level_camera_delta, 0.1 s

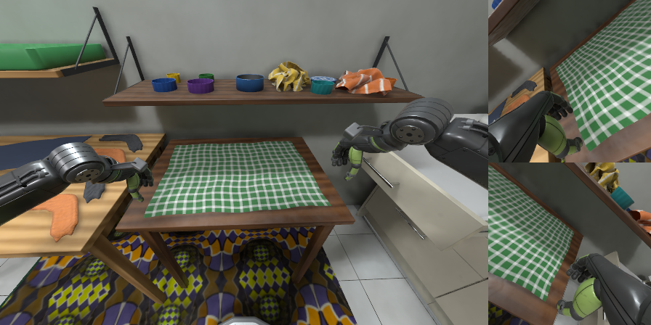R 296 319 375, 0 100 -1, -3 1 100, 50, tips 15 14 124, 21 79 125, 4 79 125, -12 80 122, -28 81 110. L -323 398 360, 0 100 -1, 8 -1 -100, 50, tips 15 -15 124, 21 -79 126, 3 -79 125, -12 -80 122, -28 -81 109. Base. Head 0 38. Camera 1244, 0 62 79, 100 0 0

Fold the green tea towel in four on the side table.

R497542518501498500499t500500500i500500500m500500500r500500500l500500500 L500505501500500500501t500500500i500500500m500500500r500500500l500500500 B500500500 E500499
